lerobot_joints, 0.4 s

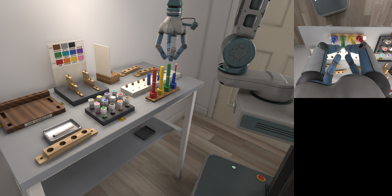R joints -11 -3 -13 121 1 72 -18, 473 94 178, 0 -1 -100, 85 52 0, 24, tips 0 -21 158, 22 0 158, 0 22 157, -22 0 157. Torso joints 499. Base. Camera 173 850 408, 41 -77 -48, -87 -49 4
{"j1.pos": -11.2, "j2.pos": -3.2, "j3.pos": -13.2, "j4.pos": 121.3, "j5.pos": 0.8, "j6.pos": 72.1, "j7.pos": -17.7, "grip.pos": 15, "thumb_x.pos": 0.0, "thumb_y.pos": -21.4, "thumb_z.pos": 157.6, "index_x.pos": 21.7, "index_y.pos": 0.0, "index_z.pos": 157.5, "middle_x.pos": 0.0, "middle_y.pos": 22.0, "middle_z.pos": 157.2, "ring_x.pos": -21.8, "ring_y.pos": 0.0, "ring_z.pos": 157.3, "t1.pos": 499.4, "forward.pos": 0.0, "left.pos": 0.0, "turn_left.pos": 0.0}

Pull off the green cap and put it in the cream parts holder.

{"j1.pos": -11.1, "j2.pos": -3.2, "j3.pos": -12.7, "j4.pos": 122.8, "j5.pos": 0.7, "j6.pos": 70.1, "j7.pos": -17.7, "grip.pos": 15, "thumb_x.pos": 0.0, "thumb_y.pos": -21.4, "thumb_z.pos": 157.8, "index_x.pos": 22.2, "index_y.pos": 0.0, "index_z.pos": 157.8, "middle_x.pos": 0.0, "middle_y.pos": 22.7, "middle_z.pos": 157.5, "ring_x.pos": -21.8, "ring_y.pos": 0.0, "ring_z.pos": 157.4, "t1.pos": 499.3, "forward.pos": 0.0, "left.pos": 0.0, "turn_left.pos": 0.0}
